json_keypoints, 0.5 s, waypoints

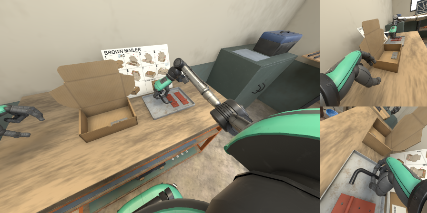R 553 -290 58, 0 -1 -100, 12 99 -1, 1, tips 18 35 106, 20 56 107, 7 45 62, -10 42 57, -22 41 51. L 529 256 142, -15 -53 -83, -62 71 -34, 48, tips 15 -15 124, 24 -78 125, 6 -78 125, -9 -40 66, -21 -39 59. Base. Head -28 40. Camera 135 -39 504, 59 -36 -73, -46 -89 6
{"right": {"points": [553.0, -289.3, 178.0, 552.2, -300.6, 58.1, 554.7, -280.1, 57.9], "thumb": [17.5, 34.6, 106.0], "index": [19.8, 55.6, 107.5], "middle": [6.6, 44.9, 62.4], "ring": [-9.6, 41.6, 56.7], "little": [-21.6, 40.8, 51.1]}, "left": {"points": [546.8, 320.0, 242.0, 507.7, 280.7, 130.2, 549.9, 232.3, 153.3], "thumb": [14.7, -15.0, 124.4], "index": [23.6, -78.2, 125.3], "middle": [6.0, -78.3, 125.2], "ring": [-9.5, -40.1, 65.7], "little": [-21.2, -39.0, 59.5]}, "base": [0.0, 0.0, 0.000], "head": [-0.481, 0.697]}

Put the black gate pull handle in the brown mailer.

{"right": {"points": [508.7, -216.6, 264.6, 502.4, -225.1, 144.6, 514.8, -209.3, 144.5], "thumb": [18.7, 43.4, 101.4], "index": [20.7, 46.5, 102.3], "middle": [6.6, 45.0, 62.4], "ring": [-10.6, 42.5, 55.7], "little": [-21.6, 41.8, 51.1]}, "left": {"points": [546.5, 319.9, 241.9, 507.5, 280.5, 130.1, 549.6, 232.2, 153.2], "thumb": [14.8, -15.1, 124.4], "index": [24.1, -79.0, 125.8], "middle": [5.8, -78.6, 125.2], "ring": [-9.5, -40.2, 65.3], "little": [-20.8, -39.1, 59.0]}, "base": [0.0, 0.1, 0.000], "head": [-0.479, 0.697]}
